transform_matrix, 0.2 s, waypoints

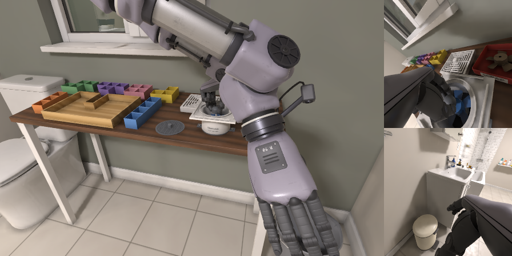R 605 -69 133, 41 15 -90, 35 -94 0, 96, tips 15 -12 123, 26 105 124, 5 106 125, -16 106 122, -40 102 103. L 302 331 82, 0 0 -100, 88 -47 0, 17, tips 15 -30 124, 22 -62 126, 5 -63 125, -12 -43 56, -28 -40 51. Base. Camera 553 -344 427, -40 76 -51, 90 44 -3
right matrix: 0.845 0.345 0.408 0.605 0.311 -0.938 0.150 -0.069 0.435 0.000 -0.901 0.133; gripper: 0.096; thumb: 0.015 -0.012 0.123; index: 0.026 0.105 0.124; middle: 0.005 0.106 0.125; ring: -0.016 0.106 0.122; little: -0.040 0.102 0.103
left matrix: 0.469 0.883 -0.003 0.302 0.883 -0.469 0.003 0.331 0.001 -0.005 -1.000 0.082; gripper: 0.017; thumb: 0.015 -0.030 0.124; index: 0.022 -0.062 0.126; middle: 0.005 -0.063 0.125; ring: -0.012 -0.043 0.056; little: -0.028 -0.040 0.051
base: 0.000 0.000 0.000

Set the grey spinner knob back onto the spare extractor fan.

right matrix: 0.845 0.346 0.408 0.606 0.311 -0.938 0.151 -0.069 0.435 0.000 -0.900 0.133
left matrix: 0.470 0.882 -0.003 0.303 0.882 -0.470 0.002 0.330 0.000 -0.004 -1.000 0.080; gripper: 0.002; thumb: 0.019 -0.061 0.111; index: 0.020 -0.043 0.119; middle: 0.005 -0.049 0.118; little: -0.027 -0.040 0.051
